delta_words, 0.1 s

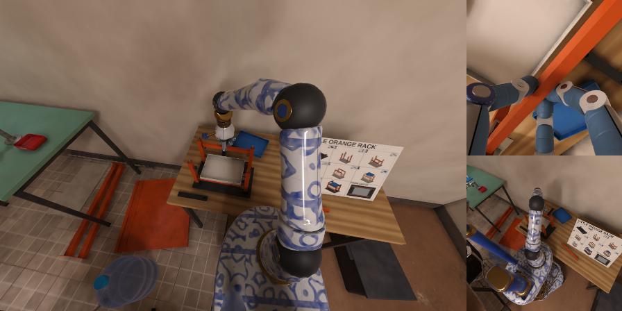R -38 598 487, 0 100 -2, 8 1 100, 5, tips 0 -16 146, 2 6 144, -8 6 143. Base. Camera 1555, 0 81 58, 100 0 0

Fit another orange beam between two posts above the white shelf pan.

R left 1 down 13 tipaway 0 open 22t500529482i472479470m527483475 B500500500
